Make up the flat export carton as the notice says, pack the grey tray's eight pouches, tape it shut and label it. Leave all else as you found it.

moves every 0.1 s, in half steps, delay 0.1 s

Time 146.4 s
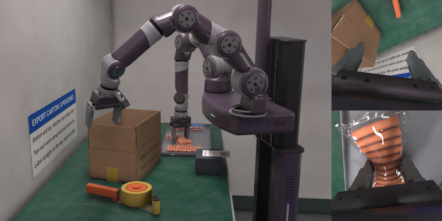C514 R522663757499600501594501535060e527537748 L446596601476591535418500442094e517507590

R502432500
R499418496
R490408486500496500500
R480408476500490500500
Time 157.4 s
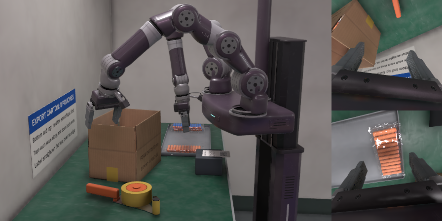C514 R528635717515599499490500400094e516508720 L446596601476591535418500442094e517506590

R493562498502500516500
R499542496501498512500
R501528498500498508500
R500524498500500506500
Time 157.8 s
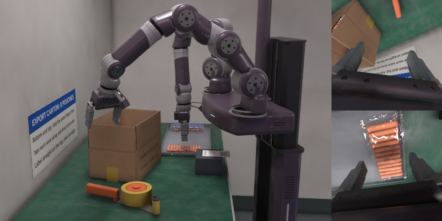C514 R527646717505600500491500400094e526519715 L446596601476591535418500442094e517506590

R500524500
R500526500501500506500e509526496 Le500498500
R500530498e495530505
R500536498e481536515 Le502500500
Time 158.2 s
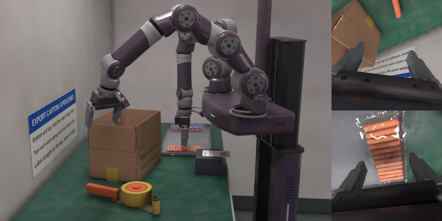C514 R526652717502600500491500400094e530525714 L446596601476591535418500442094e516506590

R500534500e476534520 Le500498500
R501526504e481526521
R502516508e488518519
R505506511e495508520
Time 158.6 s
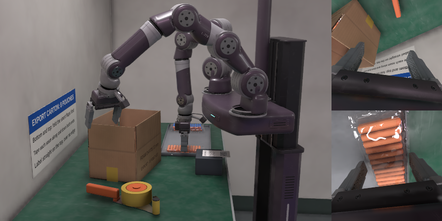C514 R526659717501600500491500400094e526532717 L446596601476591535418500442094e516506590

R505498513e498500517
R503498514e498500517
R501504510e496506516
R501512506e490514517
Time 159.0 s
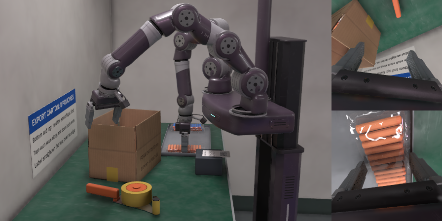C514 R526660720500600500491500400094e525532721 L446596601476591535418500442094e516506590

R502518501e487520516
R502520500e488522511 Le500500500
R502516500e490518509
Re495508505
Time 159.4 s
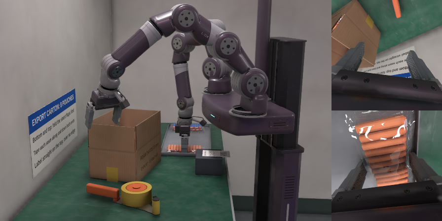C514 R526663721500600500491500400094e523536724 L446597601476591535418500442094e516506590

hold
R500502500500500500466
hold
R500500502502500501500
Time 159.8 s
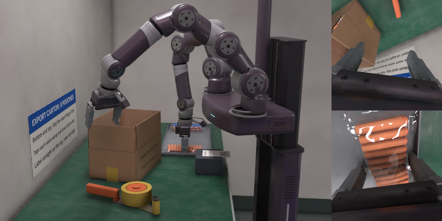C514 R526664720501600499491499400078e522537725 L446597601476591535418500442094e516506590

hold
hold
hold
hold
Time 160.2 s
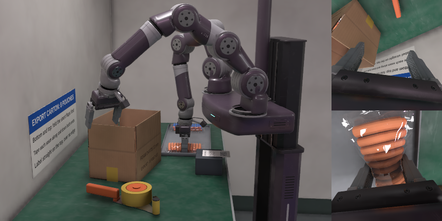C514 R526664721500600499491499400061e523537724 L446597601476591535418500442094e516506590

hold
hold
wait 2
R500480500
R500454500e499456496 Le500500498
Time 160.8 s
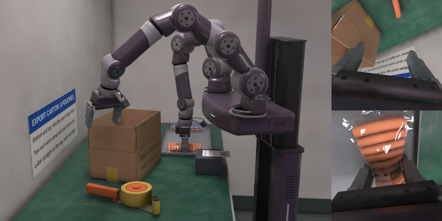C514 R526663721500600499491499400060e523537724 L446596601476591535418500442094e516506590

R502430500
R501414498500496500500
R503402495500484498500e526404471 Le500502500
R504394491500468498500e521398470 Le500504500
